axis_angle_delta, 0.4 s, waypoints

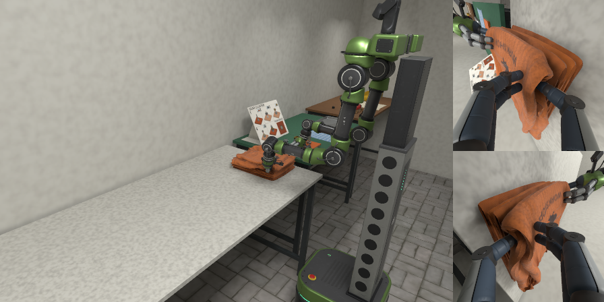R 505 -101 890, 20 82 -54, -2 56 83, 18, tips 0 -18 145, 12 17 146, -12 17 146. L 502 125 891, 26 -80 -54, -1 56 -83, 18, tips 0 18 145, 12 -17 147, -12 -17 147. Base. Camera -377 1723 1670, 57 -74 -36, -79 -62 3

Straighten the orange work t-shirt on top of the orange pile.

right position: 0.2 0.2 0.4; rotation: -0.03 0.06 -1.00 0.9; gripper: 3.3; thumb: 0.0 -0.7 0.1; index: 0.0 0.8 0.0; middle: 0.0 0.7 0.0
left position: 0.1 -0.2 0.4; rotation: 0.14 0.06 0.99 1.1; gripper: 3.2; thumb: 0.0 0.8 0.1; index: 0.0 -0.8 0.0; middle: 0.0 -0.6 0.0
base: 0.0 0.0 0.0
